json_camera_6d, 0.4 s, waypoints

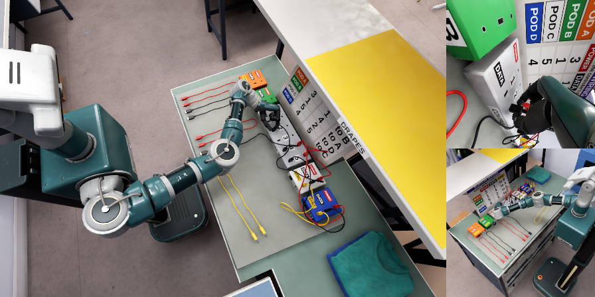R 222 -95 927, 29 90 31, 93 -34 10, 7, tips 14 33 123, 15 64 126, 7 45 63, -10 43 56, -22 42 51. Base. Camera 1723, -5 -38 -92
{"arm": {"position": [0.222, -0.095, 0.927], "rotation": [-0.199, -0.264, 0.944, 0.935, -0.341, 0.102], "gripper": 0.007, "thumb": [0.014, 0.033, 0.123], "index": [0.015, 0.064, 0.126], "middle": [0.007, 0.045, 0.063], "ring": [-0.010, 0.043, 0.056], "little": [-0.022, 0.042, 0.051]}, "base": [0.000, 0.000, 0.000]}

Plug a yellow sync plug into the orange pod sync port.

{"arm": {"position": [0.222, -0.095, 0.927], "rotation": [-0.198, -0.261, 0.945, 0.934, -0.342, 0.101], "gripper": 0.011, "thumb": [0.015, 0.028, 0.124], "index": [0.015, 0.066, 0.125], "middle": [0.007, 0.043, 0.071], "ring": [-0.010, 0.041, 0.063], "little": [-0.021, 0.041, 0.056]}, "base": [0.000, 0.000, 0.000]}
